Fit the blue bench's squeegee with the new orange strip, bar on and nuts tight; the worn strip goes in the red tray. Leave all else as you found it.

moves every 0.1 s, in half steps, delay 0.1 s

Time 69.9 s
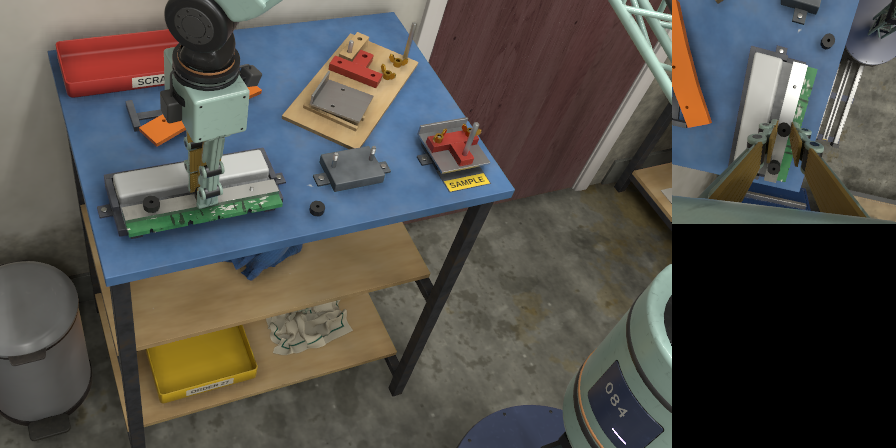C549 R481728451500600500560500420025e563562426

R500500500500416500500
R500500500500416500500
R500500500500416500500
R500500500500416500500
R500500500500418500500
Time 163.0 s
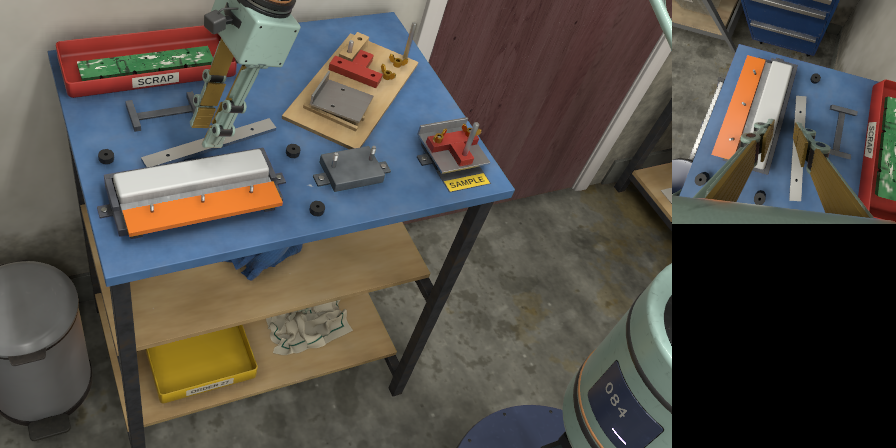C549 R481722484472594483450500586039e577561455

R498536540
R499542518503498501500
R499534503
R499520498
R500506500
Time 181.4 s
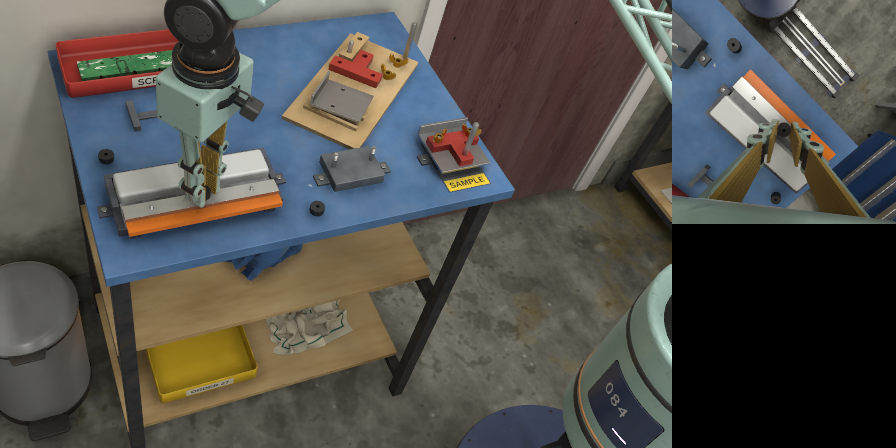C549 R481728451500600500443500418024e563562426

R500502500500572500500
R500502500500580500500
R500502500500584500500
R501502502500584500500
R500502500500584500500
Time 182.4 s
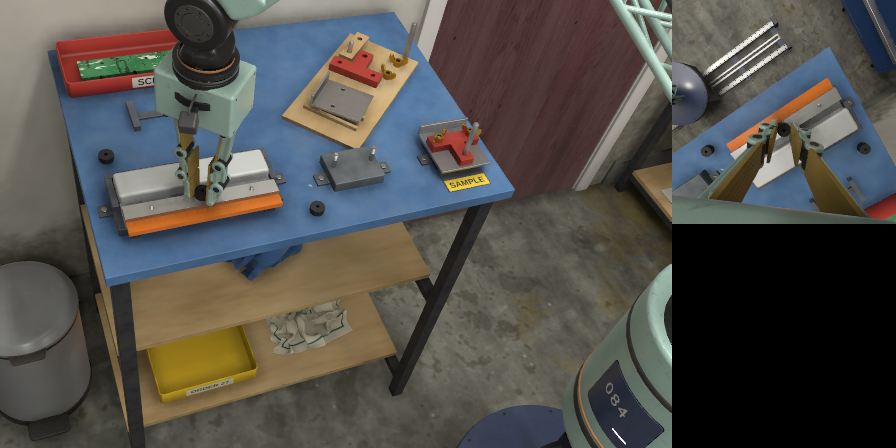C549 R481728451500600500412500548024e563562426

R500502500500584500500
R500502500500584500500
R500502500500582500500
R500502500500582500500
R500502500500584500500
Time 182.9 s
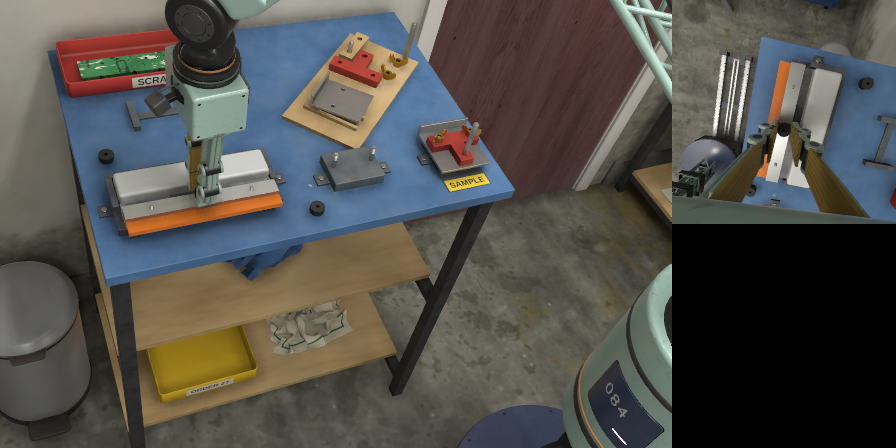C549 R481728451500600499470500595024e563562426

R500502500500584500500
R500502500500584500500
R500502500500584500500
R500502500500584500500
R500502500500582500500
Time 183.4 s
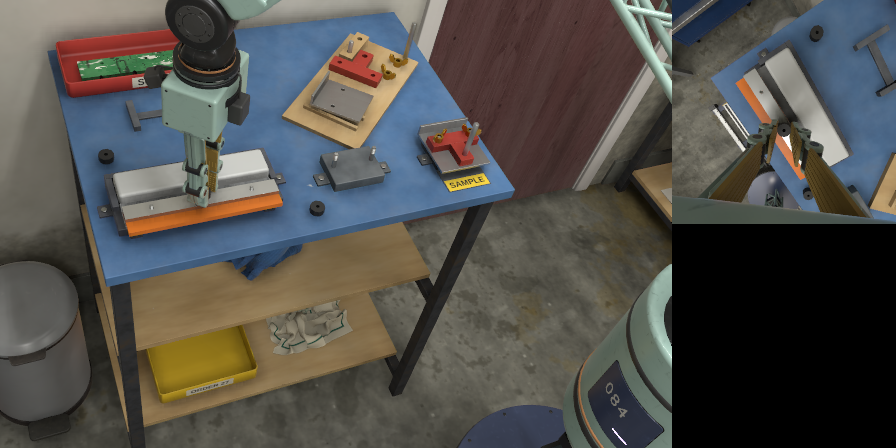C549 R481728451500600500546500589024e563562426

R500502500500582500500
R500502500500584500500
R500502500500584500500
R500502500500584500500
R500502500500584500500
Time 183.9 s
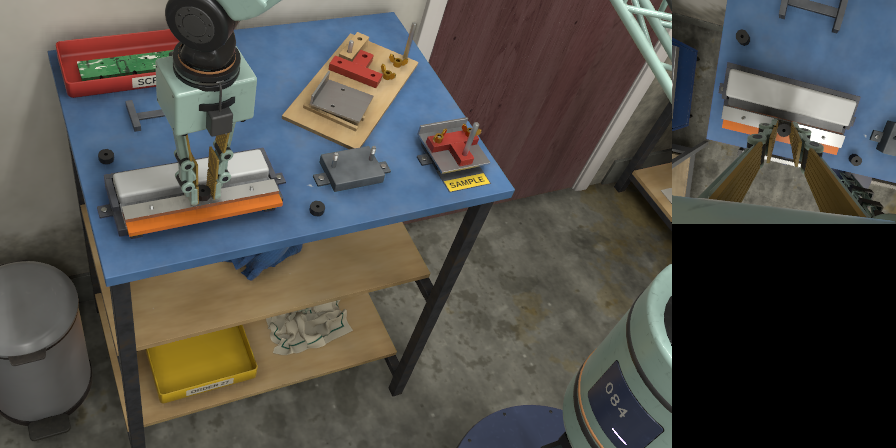C549 R481728451500600500595500532024e563562426

R500502500500584500500
R500502500500582500500
R500502500500582500500
R500502500500584500500
R500502500500584500500
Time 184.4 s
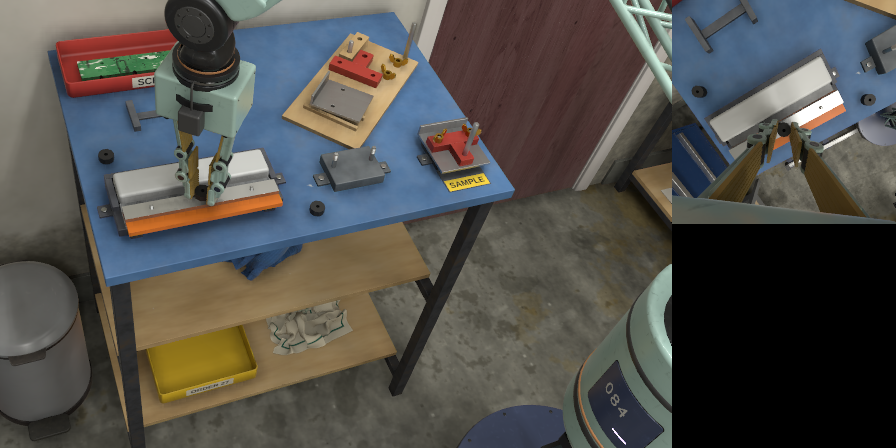C549 R481728451500600500591500458024e563562426

R500502500500584500500
R500502500500584500500
R500502500500584500500
R500502500500580500500
R500502500501574502500
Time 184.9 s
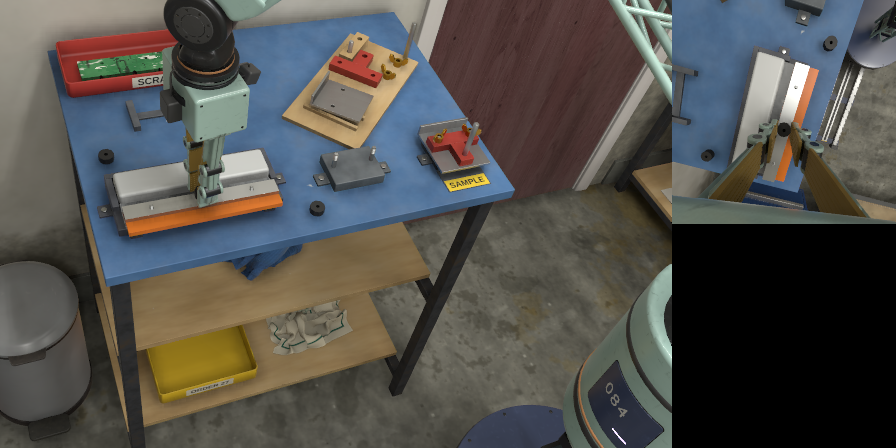C549 R481728451500600500535500406024e563562426

R500502500500564500510
R500502500500544500509
R500502500500522500500
R500500500500500500500
R500500500500480500500
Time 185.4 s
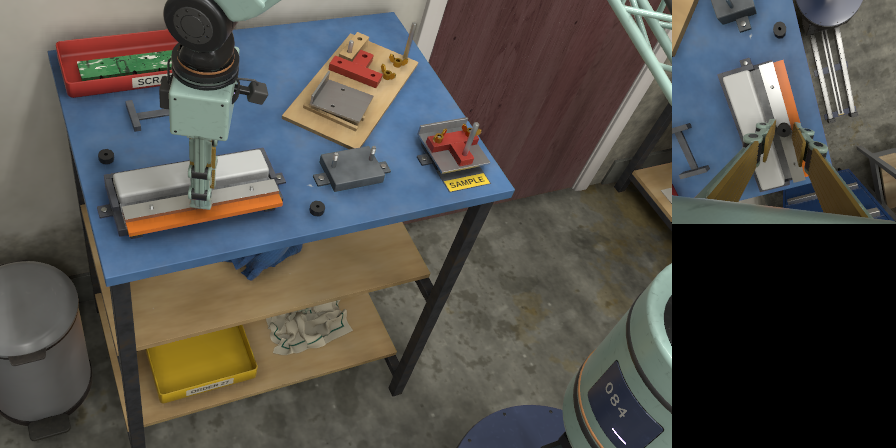C549 R481728451500600500495500400034e563562426

R500500500500458500500
R500500500500440500500
R500500500500426500500
R500500500500418500500
R500500500500416500500
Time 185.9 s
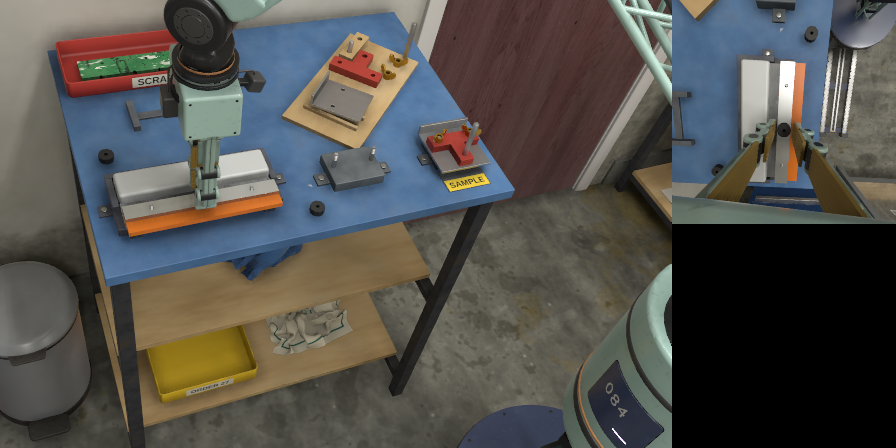C549 R481729451500600500543500410034e563562426

R500498500500416500500
R500500500500416500500
R500500500500416500500
R500500500500418500500
R500500500500418500500
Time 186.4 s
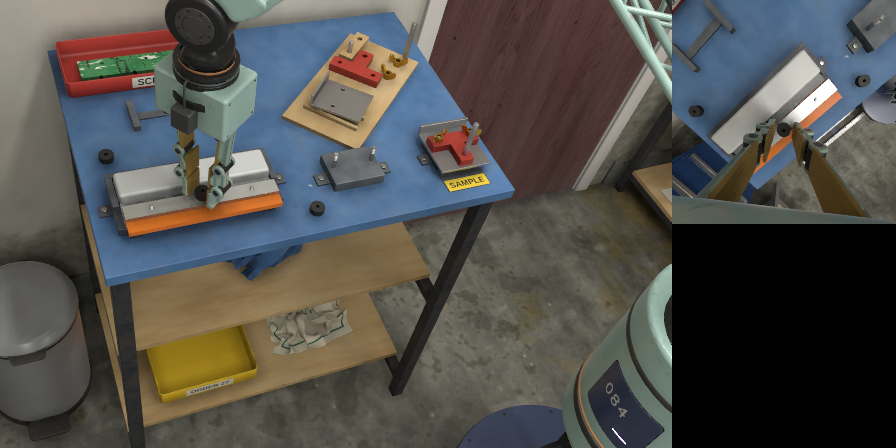C549 R481728451500600500594500465034e563562426

R500500500500416500500
R500500500500416500500
R500500500500418500500
R500500500500418500500
R500500500500416500500
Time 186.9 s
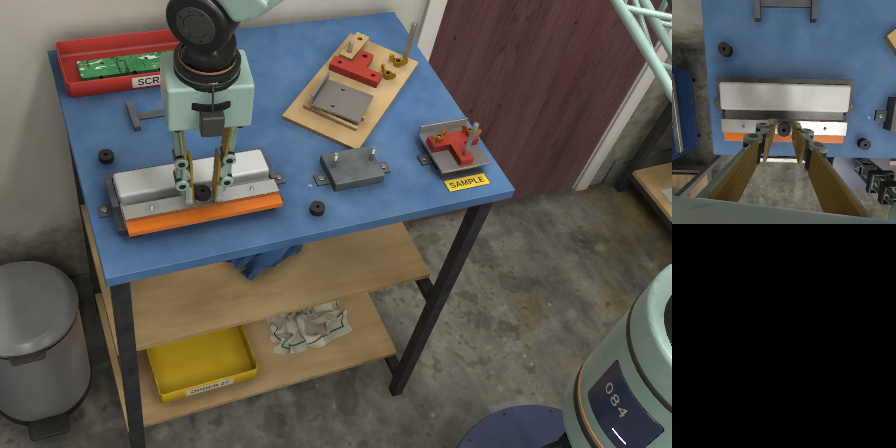C549 R481728451499600500592500540034e563562426

R500500500500416500500
R500500500500416500500
R500500500500416500500
R500500500500418500500
R500500500500418500500
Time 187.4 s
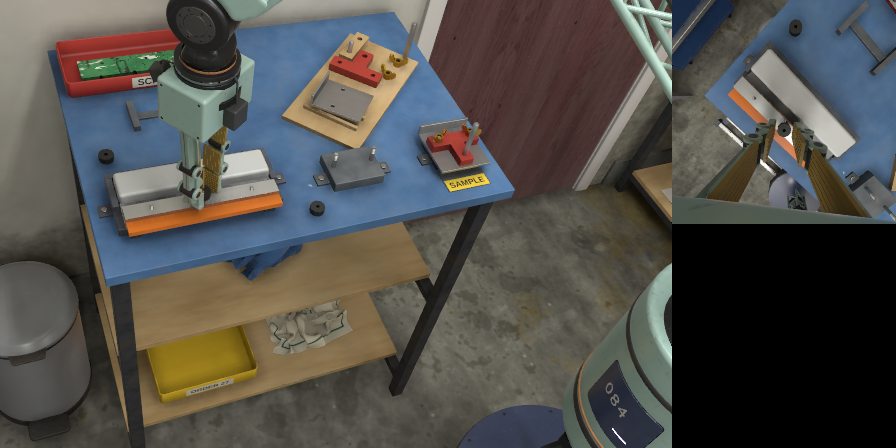C549 R481728451499600500538501593034e563562426

R500500500500416500500
R500500500500416500500
R500500500502416499500
R500500500502418499500
R500500500500418500500
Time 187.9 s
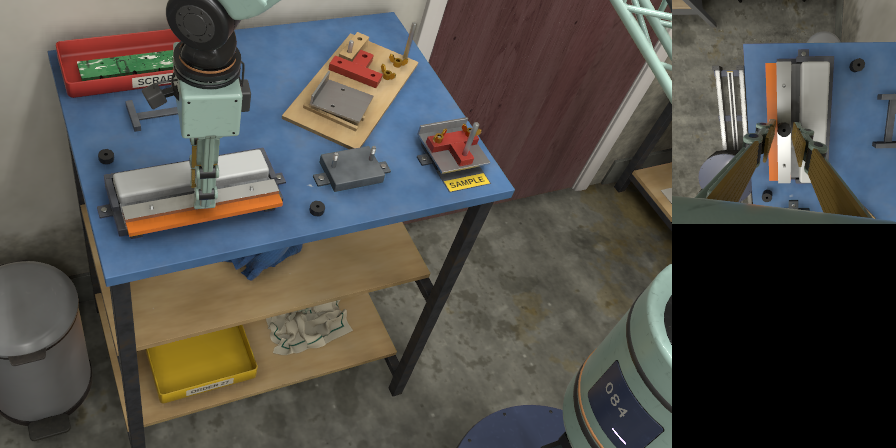C549 R481728451500600500463500593034e563562426

R501500502500416500500
R500500500500416500500
R499498498500416500500
R500500500500418500500
R501500502500418500500
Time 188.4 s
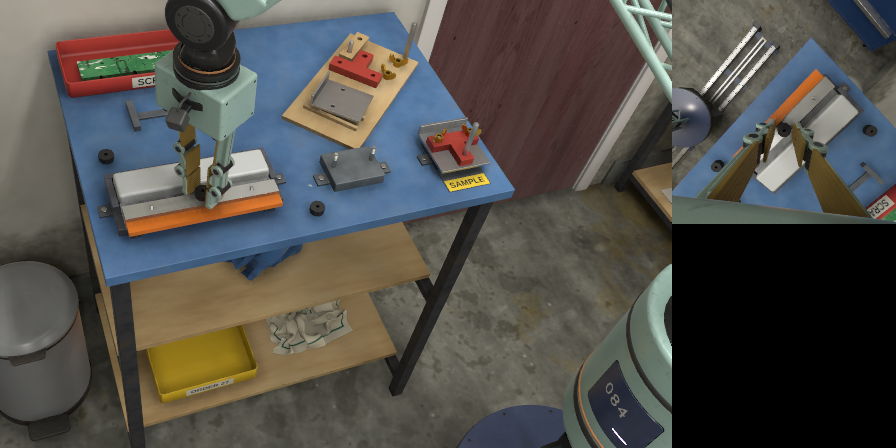C549 R481728451500600500409500541034e563562426

R500500500500416500500
R500500500500416500500
R500500500500416500500
R500500500500416500500
R500500500500418500500
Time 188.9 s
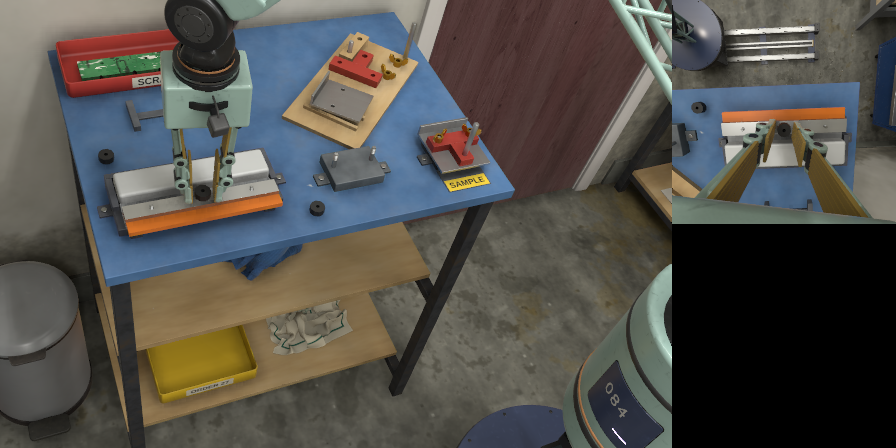C549 R481728451500600500406500466034e563562426

R500500500500420500500
R500500500500426500500
R500500500500440500485
R500500500500462500500
R500500500500480500500
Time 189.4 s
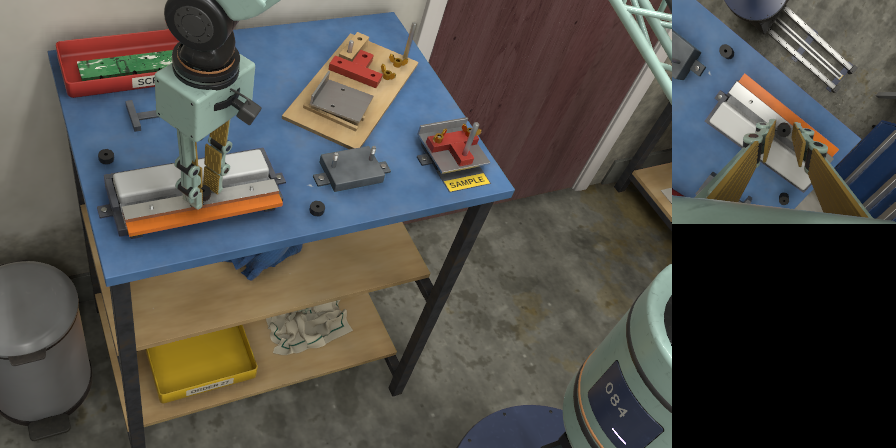C549 R481728451500600500446500416033e563562426

hold
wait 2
R500500500500500500494
hold
hold
R500500500500508500500
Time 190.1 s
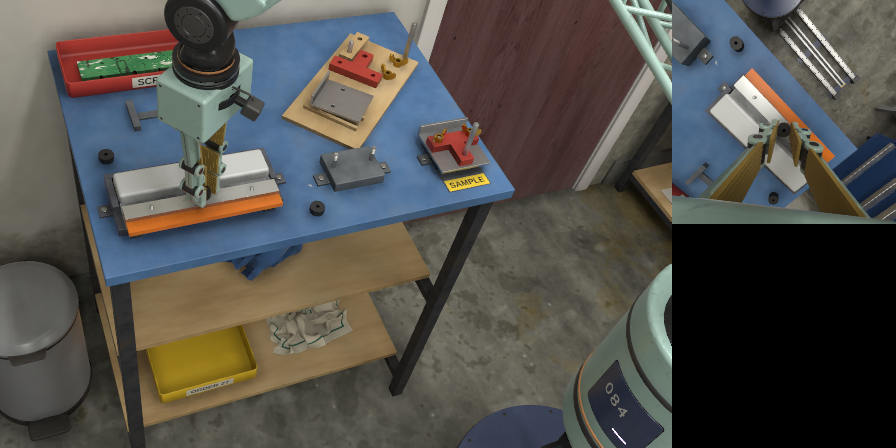C549 R481728451500600500450500413023e563562426

R500500500500518500500
R500500500500538500500
R500500500500558500500
R500500500500572500500
R500500500500580500500
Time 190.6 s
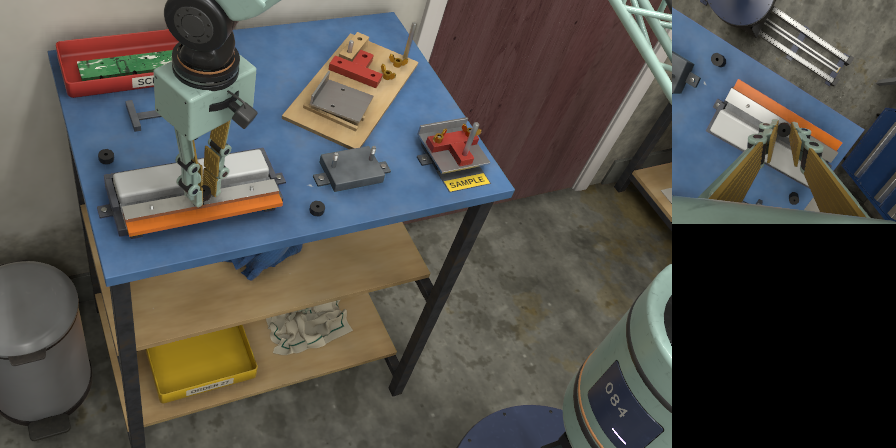C549 R481728451500600500420500440023e563562426

R500500500500584500500
R500500500500584500500
R500500500500584500500
R500500500500584500500
R500500500500584500500
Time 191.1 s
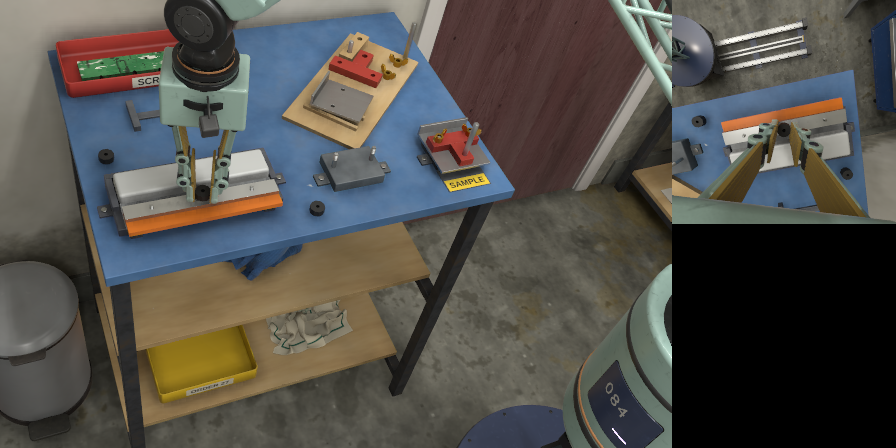C549 R481728451500600500401500512023e563562426

R500500500500582500500
R500500500500582500500
R500500500500584500500
R500500500500584500500
R500500500500584500500
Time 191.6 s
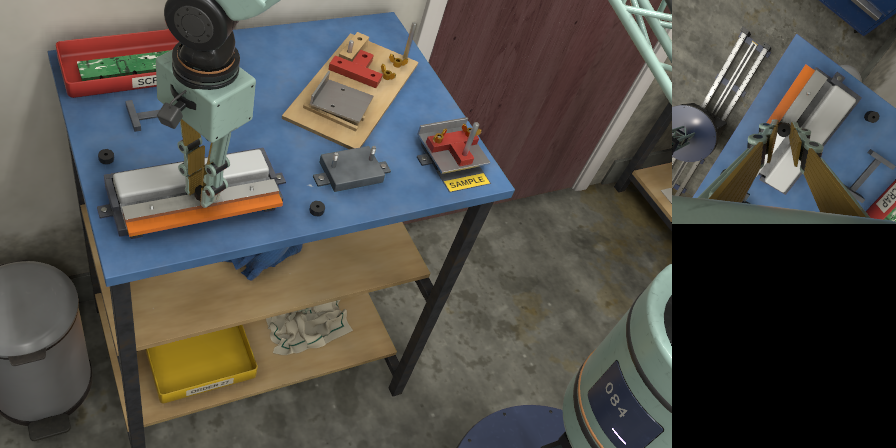C549 R481728451500600500437500578023e563562426

R500500500500584500500
R500500500500584500500
R500500500500582500500
R500500500500582500500
R500500500500584500500
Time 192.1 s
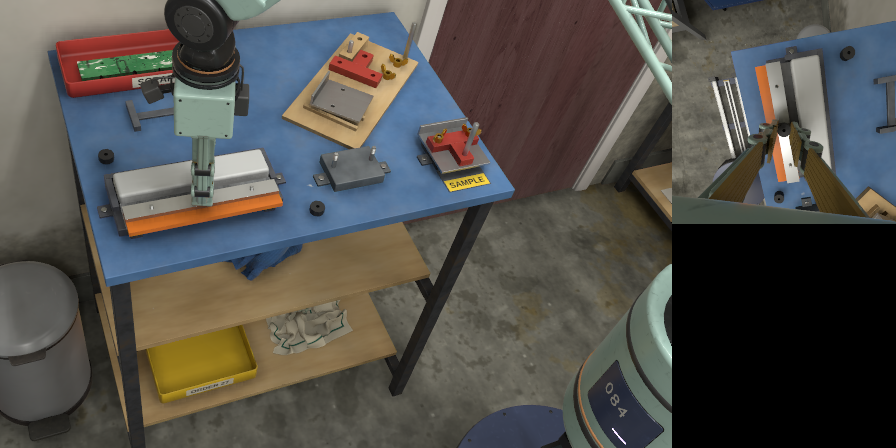C549 R481728451500600500509500600023e563562426

R500500500500584500500
R500500500500584500500
R500500500500584500500
R500500500500584500500
R500500500500584500500
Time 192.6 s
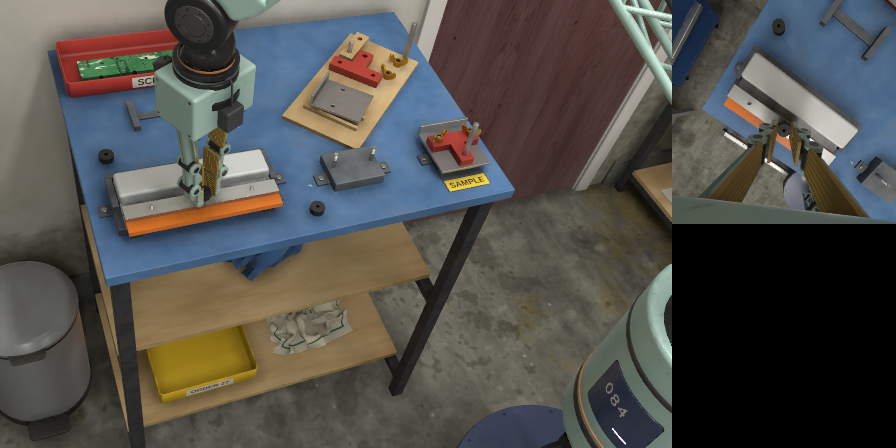C549 R481728451500600500576500565023e563562426

R500500500501584502500
R500500500500584500500
R500500500500582500500
R500500500500582500500
R500500500500584500500
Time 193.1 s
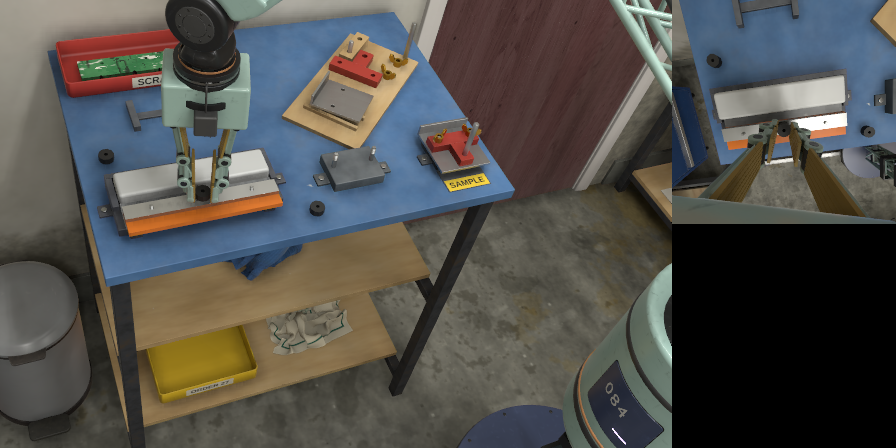C549 R481728451500600500600500494023e563562426

R500500500500584500500
R500500500500584500500
R500500500500584500500
R500500500500584500500
R500500500500582500500
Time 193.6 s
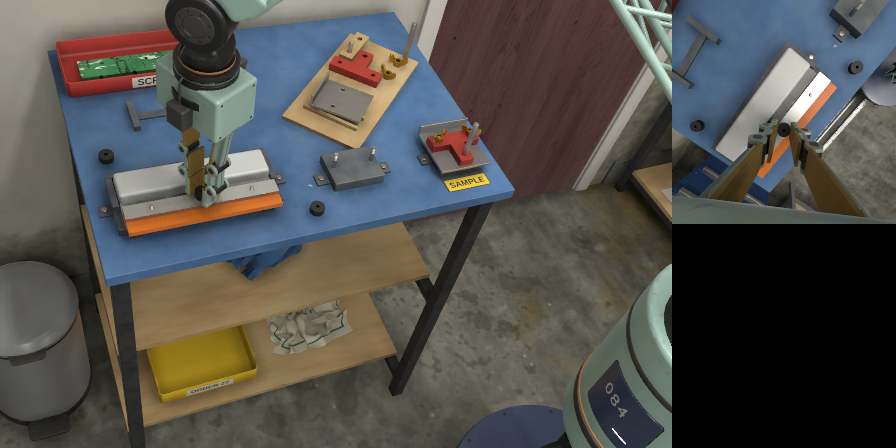C549 R481728451500600500567500426023e563562426

R500500500500582500500
R500500500500582500500
R500500500500576500500
R500500500500564500510
R500500500500544500500
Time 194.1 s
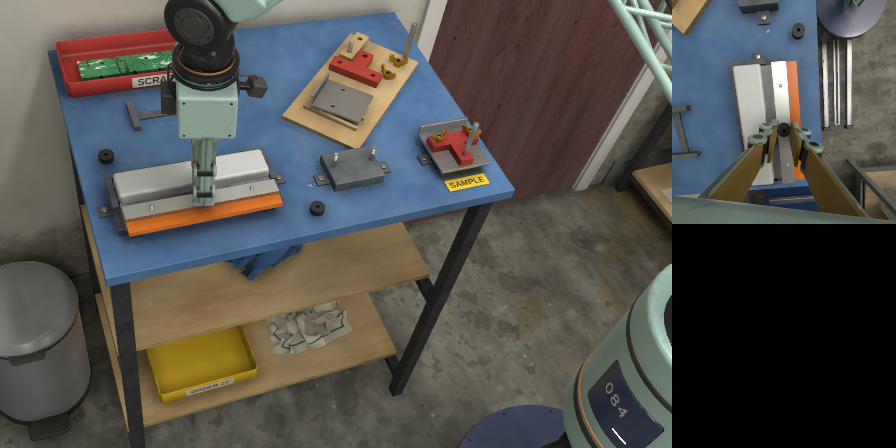C549 R481728451500600501504501400023e563562426

R500500500500522500500
R500500500500500500500
R500500500500480500500
R500500500500458500500
R500500500500438500500
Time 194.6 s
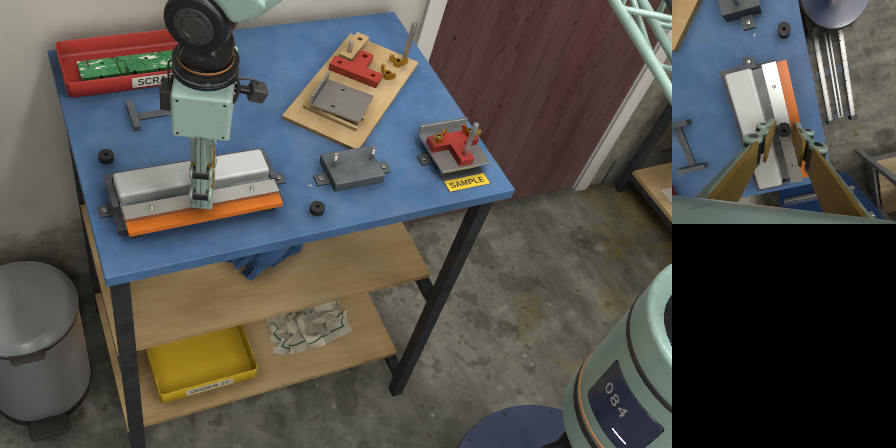C549 R481728451500600501509501400034e563562426

R500500500500426500500
R500500500500418500500
R500500500500416500500
R500500500500416500500
R500500500500416500500
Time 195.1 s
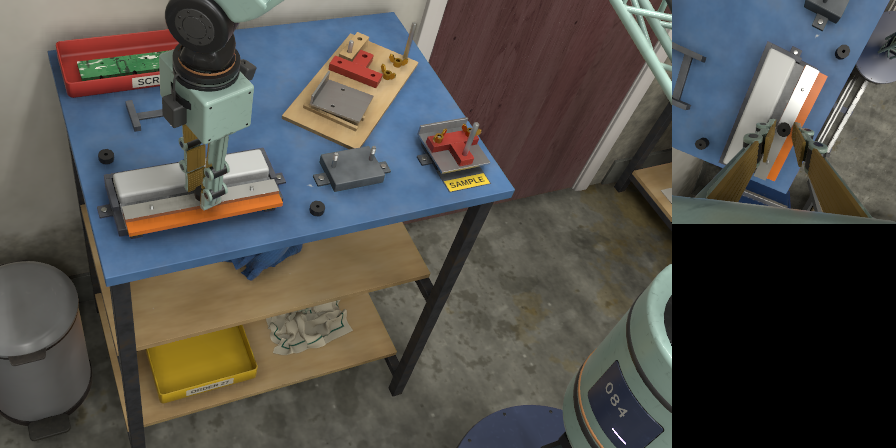C549 R481728451500600501573501432034e563562426

R500500500500418500500
R500500500500418500500
R500500500499416498500
R500500500499416498500
R500500500500416500500
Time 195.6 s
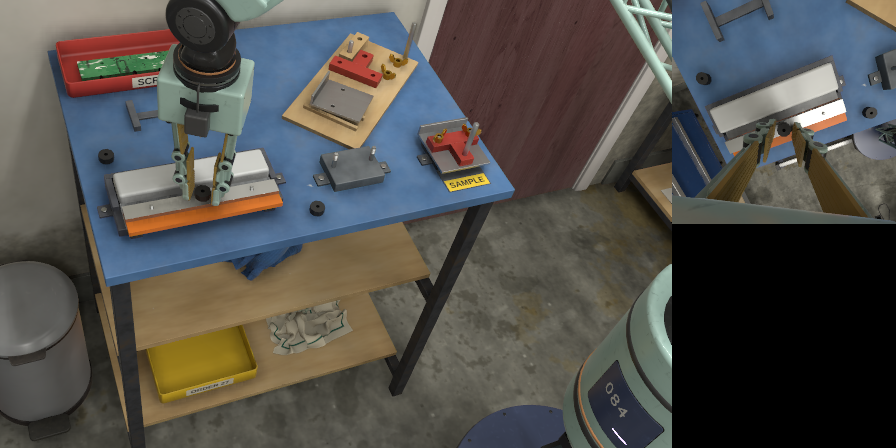C549 R481728451500600500600500502034e563562426

R500500500500418500500
R500500500500418500500
R500502500500416500500
R500500500500416500500
R500498500500416500500
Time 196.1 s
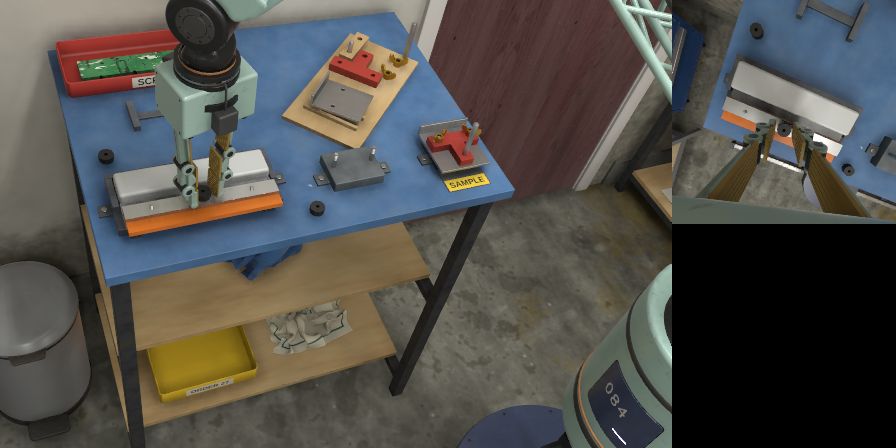C549 R481728451500600500570500571034e563562426

R500500500500418500500
R500500500500418500500
R500500500500416500500
R500500500500416500500
R500500500500416500500
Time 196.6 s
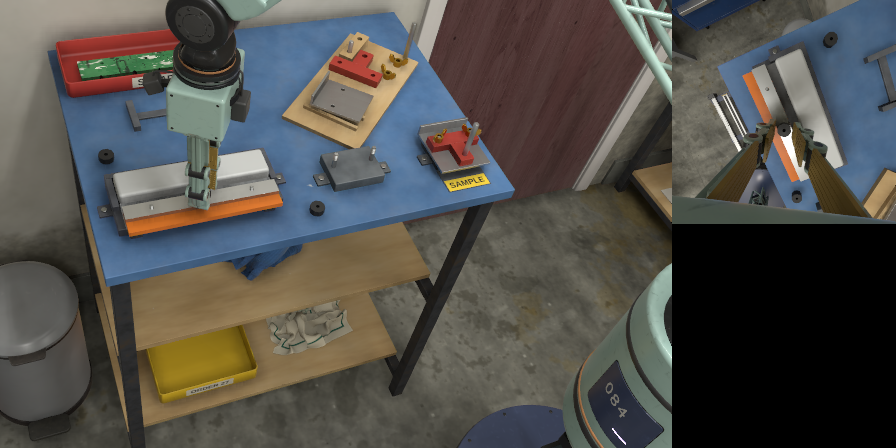C549 R481728451500600500501500600034e563562426

R500500500500418500500
R500500500500416500500
R500500500500416500500
R500500500500418500500
R500500500500418500500
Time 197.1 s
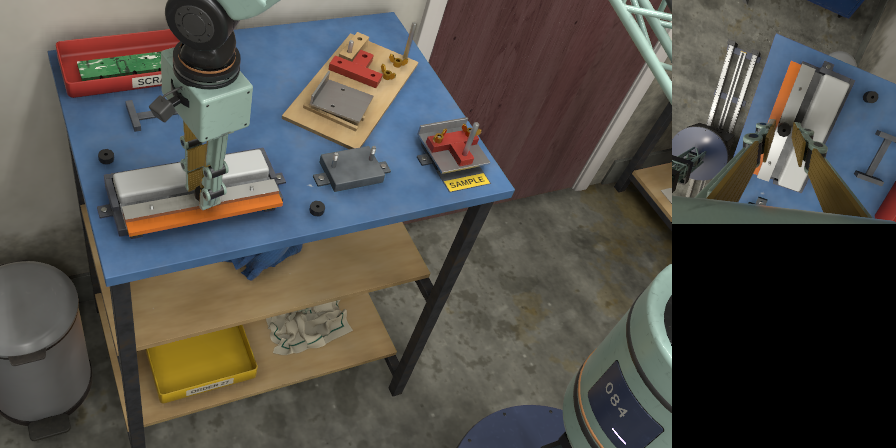C549 R481728451500600499431500573034e563562426

R500500500500416500500
R500500500500416500500
R500500500500416500500
R500500500500418500500
R500500500500418500500
